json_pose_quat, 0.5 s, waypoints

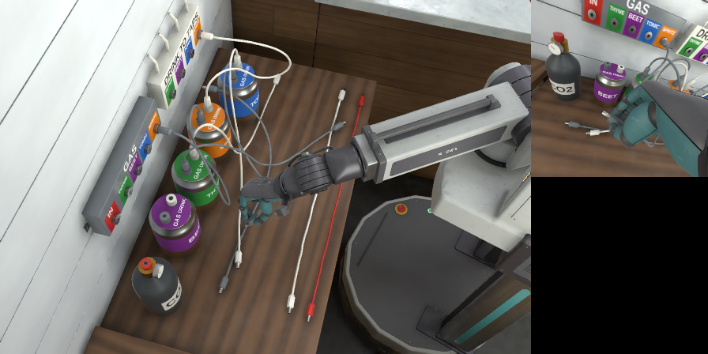R 468 447 976, -3 33 -95, 100 -1 -3, 11, tips 15 33 121, 23 60 122, 6 59 123, -8 28 65, -17 31 56. Base. Camera 150 905 2155, 26 -42 -87, -85 -53 0
{"arm": {"position": [0.468, 0.447, 0.976], "rotation": [0.128, -0.702, -0.692, -0.105], "gripper": 0.011, "thumb": [0.015, 0.033, 0.121], "index": [0.023, 0.060, 0.122], "middle": [0.006, 0.059, 0.123], "ring": [-0.008, 0.028, 0.065], "little": [-0.017, 0.031, 0.056]}, "base": [0.000, 0.000, 0.000]}

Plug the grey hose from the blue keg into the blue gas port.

{"arm": {"position": [0.544, 0.405, 1.064], "rotation": [0.151, -0.870, -0.455, -0.118], "gripper": 0.000, "thumb": [0.017, 0.053, 0.113], "index": [0.022, 0.052, 0.120], "middle": [0.006, 0.048, 0.118], "ring": [-0.008, 0.028, 0.063], "little": [-0.016, 0.031, 0.057]}}
